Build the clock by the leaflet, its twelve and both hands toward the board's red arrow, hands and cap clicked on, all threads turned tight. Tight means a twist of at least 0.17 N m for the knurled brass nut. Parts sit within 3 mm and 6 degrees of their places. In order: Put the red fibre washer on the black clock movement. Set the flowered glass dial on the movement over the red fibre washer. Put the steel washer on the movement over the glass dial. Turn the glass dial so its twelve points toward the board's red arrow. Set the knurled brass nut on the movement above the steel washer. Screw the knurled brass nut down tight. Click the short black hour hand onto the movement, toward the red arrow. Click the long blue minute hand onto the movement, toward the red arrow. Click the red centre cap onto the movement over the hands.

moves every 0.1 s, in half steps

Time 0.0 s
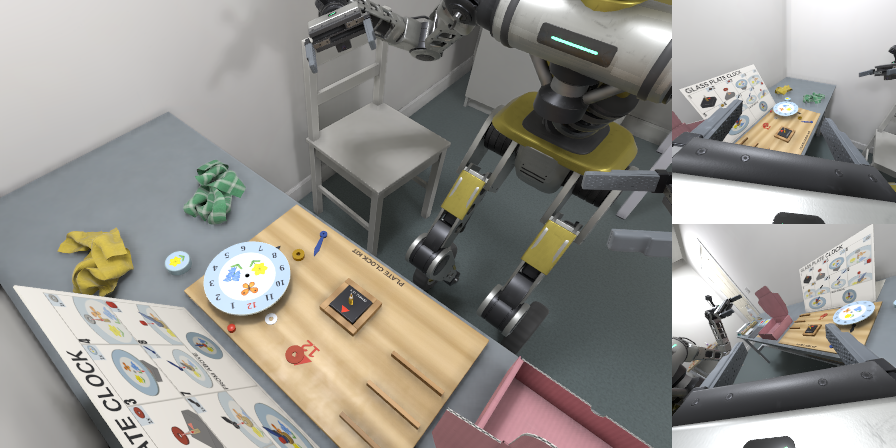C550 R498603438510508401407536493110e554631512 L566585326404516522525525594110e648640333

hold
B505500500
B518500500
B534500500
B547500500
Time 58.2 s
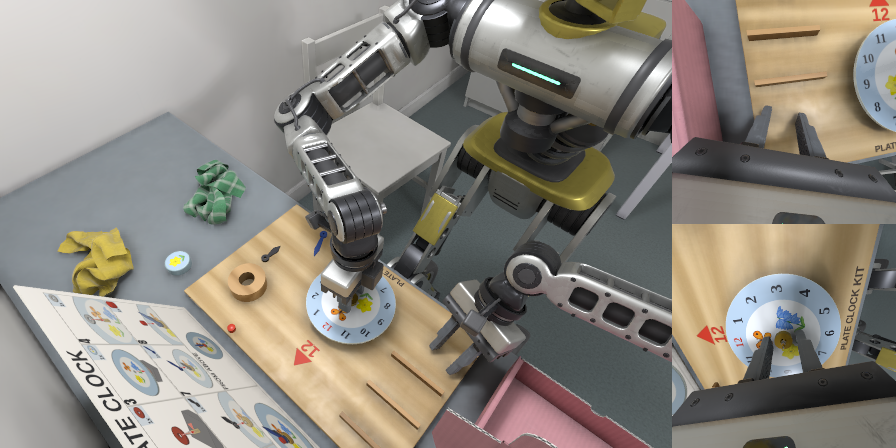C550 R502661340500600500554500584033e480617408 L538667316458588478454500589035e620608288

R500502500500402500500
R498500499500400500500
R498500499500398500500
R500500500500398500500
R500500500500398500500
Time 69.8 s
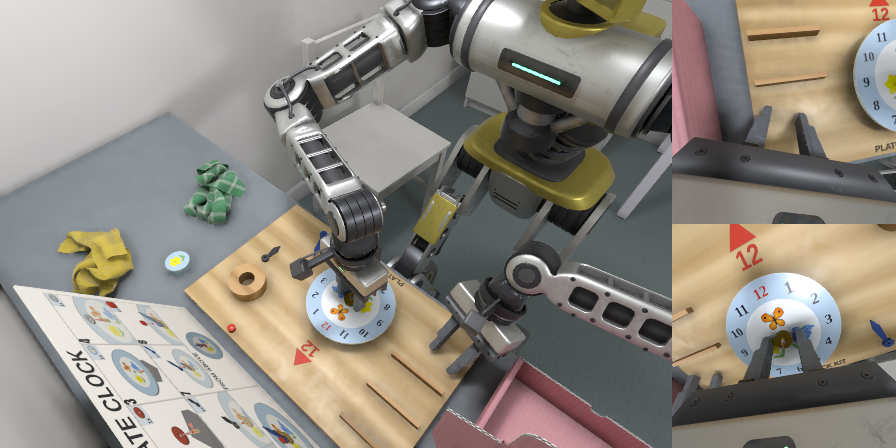C550 R501661340500600500432500573033e476609408 L538667316458588478454500589035e620608287

R501500498500412500500
R500500500500438500500
R500500500500470500500
hold
hold
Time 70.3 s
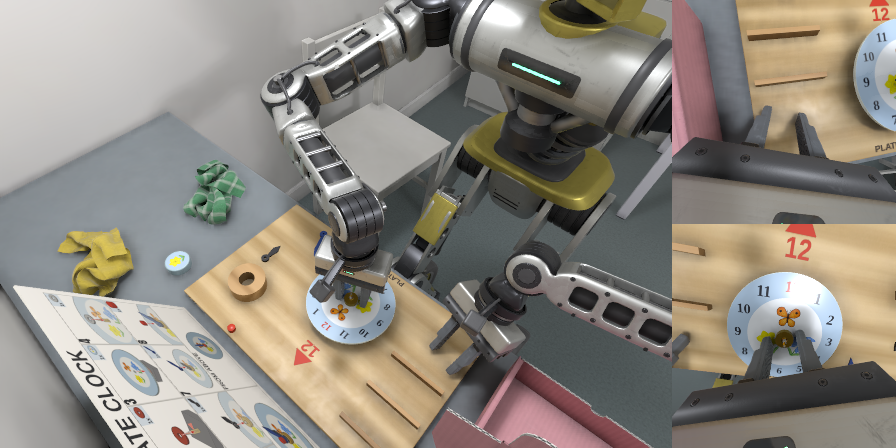C550 R502661340500600500406500534033e475606408 L538667316458588478454500589035e620608287

R498502499500500500484
hold
hold
hold
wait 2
R500502500500532500500
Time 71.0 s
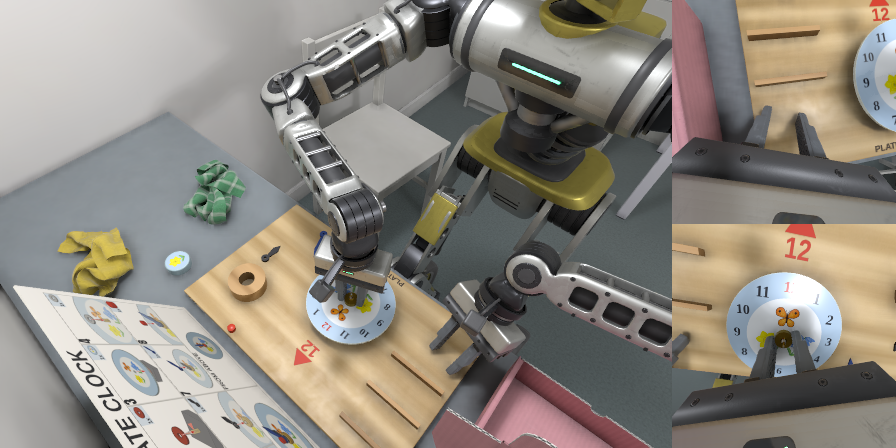C550 R501661340500600500407500536023e475606408 L538667316458588478454500589035e620608287

R501502498500564500500
R501502498501588498500
R501500498501602498500
R500500500500610500504
R500500500500610500500
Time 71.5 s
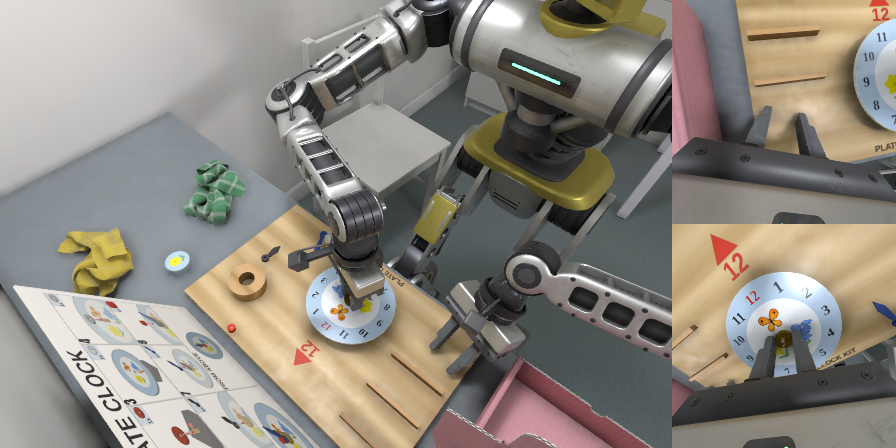C550 R502661340500600500456500590023e477610408 L538667316458588478454500589035e620608287

R500502500500610500500
R498502499500610500500
R498502501502610501500
R498502501502610501500
R499502502500598500500e516528501
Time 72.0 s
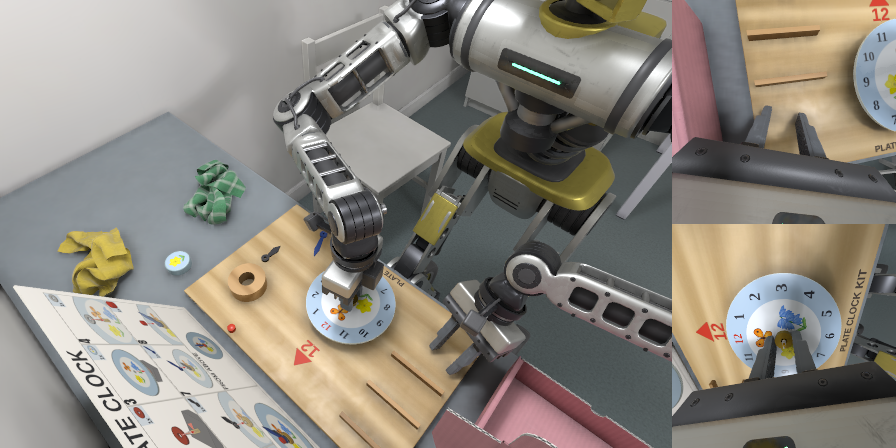C550 R501661340500600500558500582024e479616408 L538667316458588478454500589035e620608287

R501502502500580500500
R502502501501548498500
R502502501502518499500
hold
hold
